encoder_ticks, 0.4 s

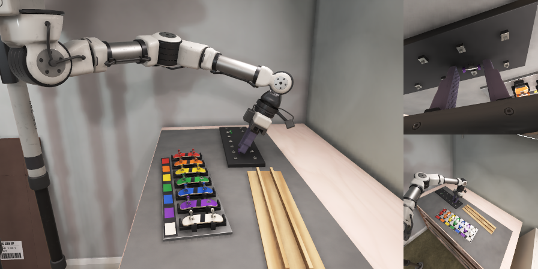R joints -41 94 108 72 73 101 -15, 751 101 43, -46 10 -88, -22 -98 0, 34. Torso joints 609. Base. Camera 500 -749 375, 13 94 -31, 99 -15 -2
1577,3112,3281,2866,2880,3196,1872,34,609,0,0,2048

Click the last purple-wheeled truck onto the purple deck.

1450,3149,3233,3062,2937,3040,1806,34,609,0,0,2048
